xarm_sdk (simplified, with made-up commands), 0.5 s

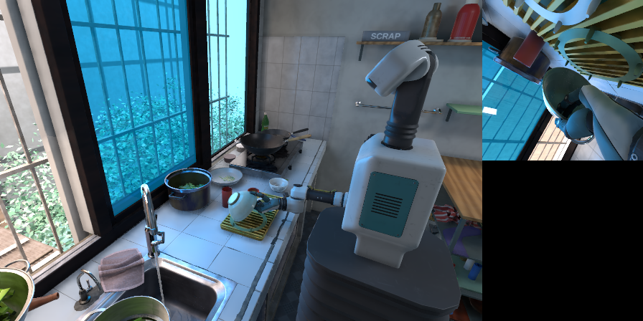R 503 -262 169, 71 31 64, 52 38 -76, 0, tips 17 41 123, 24 56 124, 6 56 124, -10 43 56, -22 42 51. Base. Camera 41 694 819, 44 -80 -41, -88 -48 2
arm.set_servo_cartesian([503.0, -262.0, 169.2, -50.2, 6.5, -61.3])
arm.set_gripper_position(0)
arm.move_thumb(17.3, 41.2, 122.9)
arm.move_index(24.4, 55.6, 124.4)
arm.move_middle(6.0, 56.2, 124.1)
arm.move_ring(-10.5, 43.1, 55.7)
arm.move_little(-22.0, 41.9, 50.9)
base.move(0.0, 0.0, 0.0)

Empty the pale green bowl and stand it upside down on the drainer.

arm.set_servo_cartesian([500.4, -265.9, 148.9, -54.3, 6.8, -60.9])
arm.move_thumb(20.9, 65.2, 110.8)
arm.move_index(22.3, 46.6, 120.9)
arm.move_middle(5.7, 47.7, 120.7)
arm.move_ring(-10.6, 42.8, 55.8)
arm.move_little(-21.3, 41.1, 51.1)
